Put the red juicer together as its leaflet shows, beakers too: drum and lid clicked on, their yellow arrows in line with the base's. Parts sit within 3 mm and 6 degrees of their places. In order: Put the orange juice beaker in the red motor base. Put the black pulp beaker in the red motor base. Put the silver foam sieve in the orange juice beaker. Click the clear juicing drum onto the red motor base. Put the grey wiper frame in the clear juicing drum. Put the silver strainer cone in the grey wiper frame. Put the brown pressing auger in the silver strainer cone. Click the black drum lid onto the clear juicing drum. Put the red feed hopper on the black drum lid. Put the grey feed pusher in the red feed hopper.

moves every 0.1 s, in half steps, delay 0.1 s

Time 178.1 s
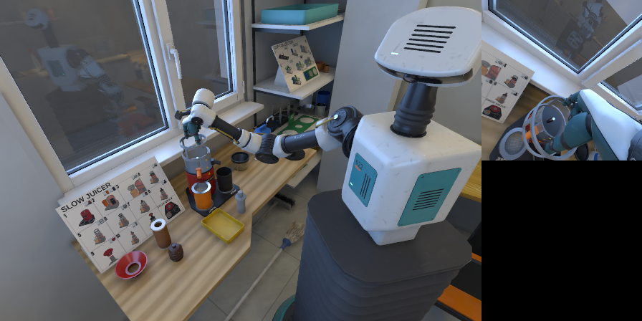C534 R446631488501600498436502576056t517500626i516599626m506543574r490540566l479539560e525630459

R492514574502528500500
R496540544502522500500
R498544516502514500500t500460482
R500524500
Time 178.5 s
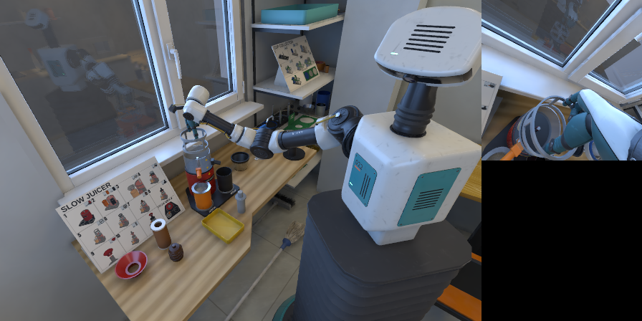C534 R444633503501600498453502588056t517500626i515599626m506543574r490540566l479539560e522625460

Ri500535480
Rt500459481
Ri501535480
hold
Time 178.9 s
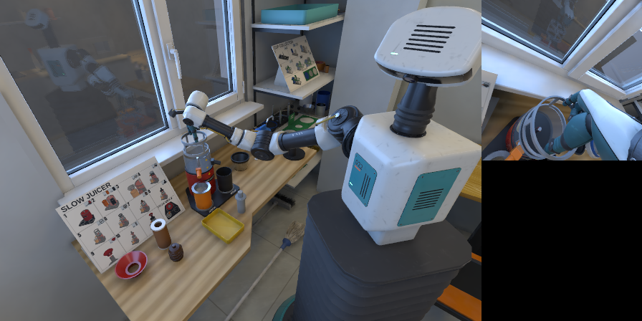C534 R444637503501600499455501589056t516500626i515599626m506543574r490540566l479539560e522626459

hold
hold
hold
hold
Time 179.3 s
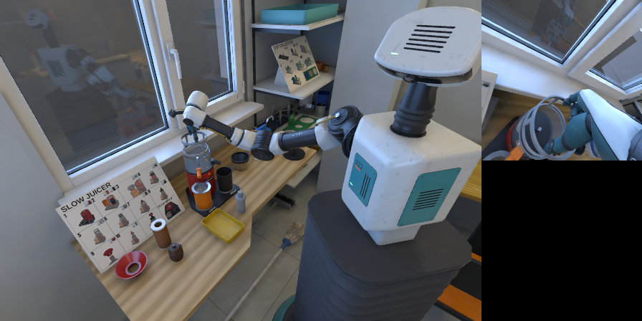C534 R443637503501600499455501589056t517500626i516599626m506543574r490540566l479539560e522626459

hold
hold
hold
hold
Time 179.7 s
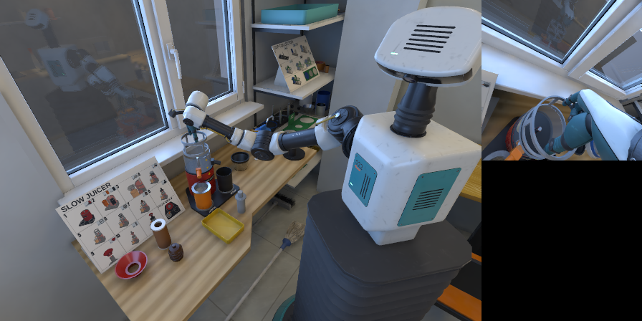C534 R443637503501600499455501589056t517500626i516598626m506543574r490540566l479539560e522626459

Ri499536480
Ri499536480
Rt500459480
hold
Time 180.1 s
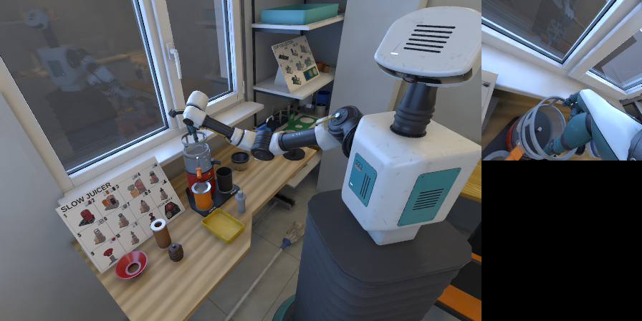C534 R443637503501600499455501589056t517499626i515598626m506543574r490540566l479539560e522626459

hold
Rt500459479
hold
hold
Rt501459479
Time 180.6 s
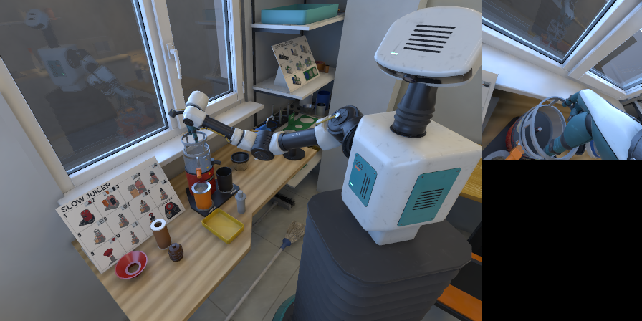C534 R443637503501600499455501589057t516498626i515597626m506543574r490540566l479539560e522626459

Ri501537479
hold
hold
Rt500459480
Rt500460480
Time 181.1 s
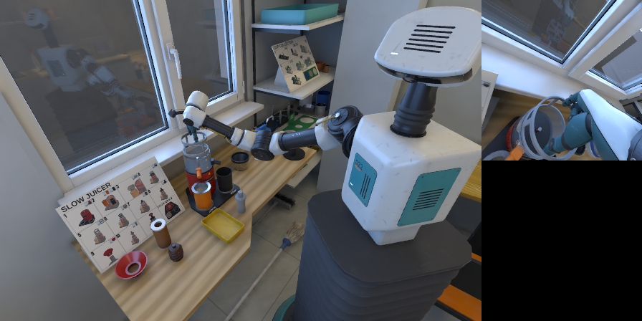C534 R443637503501600499455501589057t517499626i516597626m506543574r490540566l479539560e522626459

hold
hold
hold
hold
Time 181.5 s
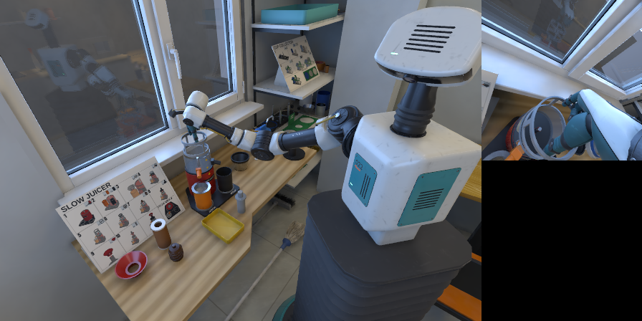C534 R443637503501600499455501589057t517498626i516597626m506543574r490540566l479539560e522626459

hold
hold
hold
Rt500460481
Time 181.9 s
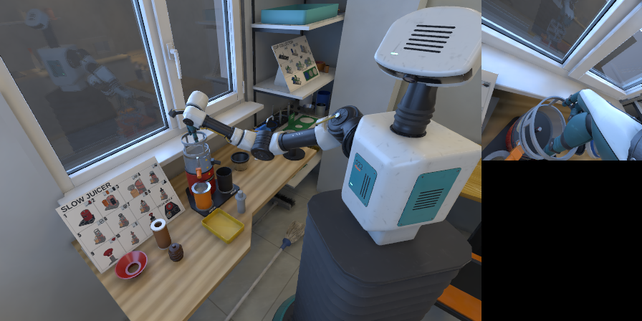C534 R443637503501600499455501589057t516499626i516597626m506543574r490540566l479539560e522626459

hold
Rt500460481
Rt500461481
hold
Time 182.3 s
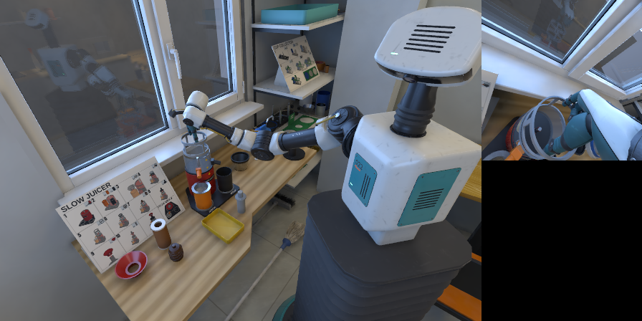C534 R443637503501600499455501589056t517499626i516597626m506543574r490540566l479539560e522626459

Ri499537480
Rt500461482
hold
hold
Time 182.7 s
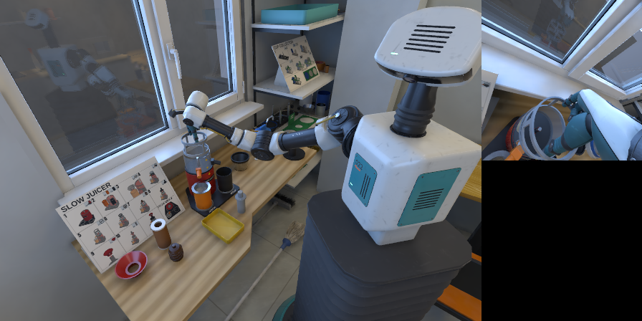C534 R443637503501600499455501589057t516497626i515596626m506543574r490540566l479539560e522626459

hold
Ri500537480
hold
hold
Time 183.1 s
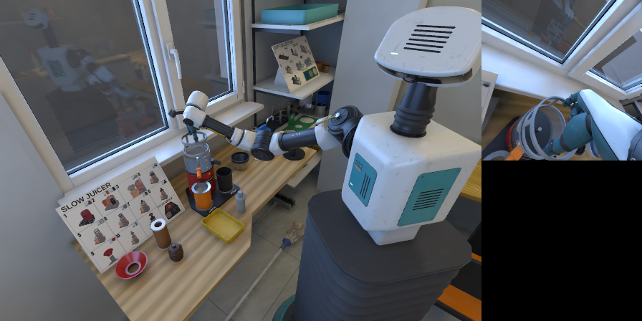C534 R443637503501600499455501589056t516499626i515597626m506543574r490540566l479539560e522626459

hold
Ri501536480
Ri501536480
hold
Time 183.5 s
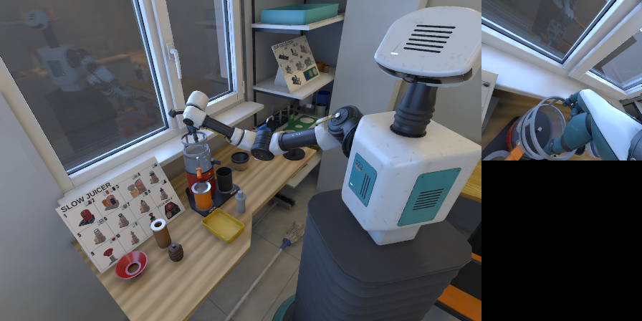C534 R443637503501600499455501589056t516499626i515598626m506543574r490540566l479539560e522626459

Ri500536480
Ri500536480
Ri500536480
Rt500459481
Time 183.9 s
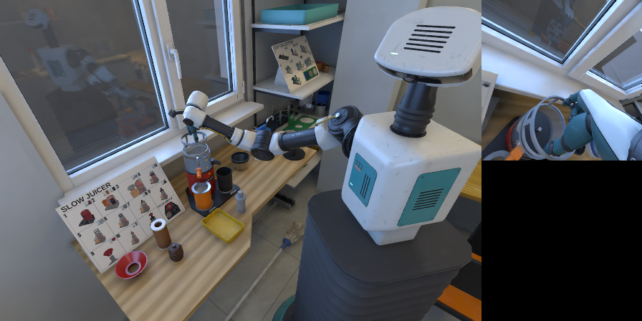C534 R443637503501600499455501589056t516500626i516598626m506543574r490540566l479539560e522626459

hold
hold
Rt500460480
hold
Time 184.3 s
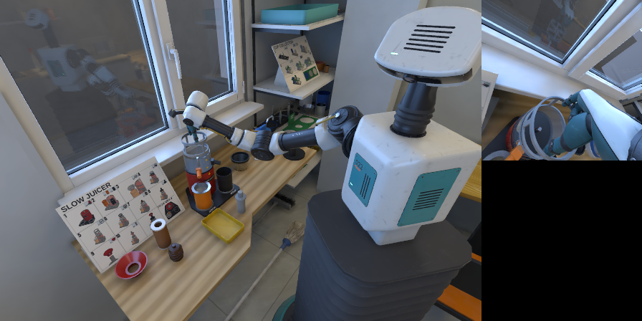C534 R443637503501600499455501589057t516498626i516597626m506543574r490540566l479539560e522626459

Ri499537479
hold
Rt500460480
R505498497503500503500
R506500493513500505500
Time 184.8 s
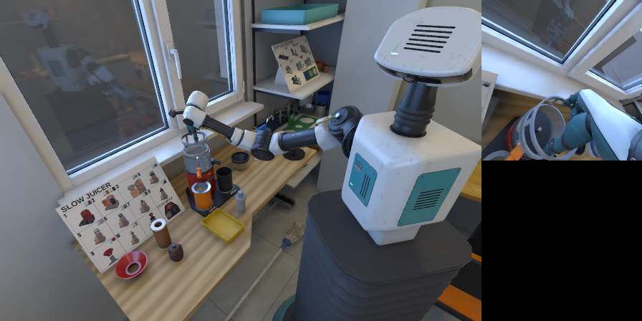C534 R443637503501600499455501589057t516498626i515597626m506543574r490540566l479539560e522626459

R507502489521502509500
R507502487521502509500
R507502487517500508500i501537480
R507502487513500505500t501459480i501537480
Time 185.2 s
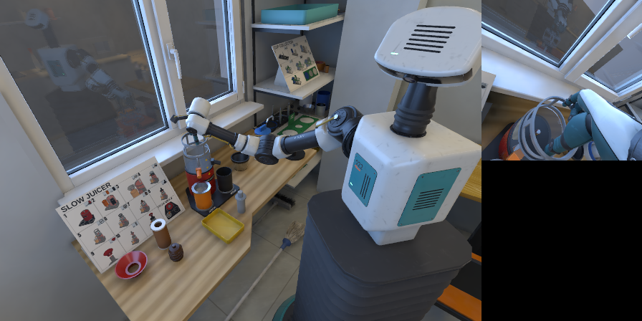C534 R444638502496599511456489589057t516498626i515597626m506543574r490540566l479539560e526631458

R507506487
R506506493500500498500
R502508498493500496500
R499504506487500493500
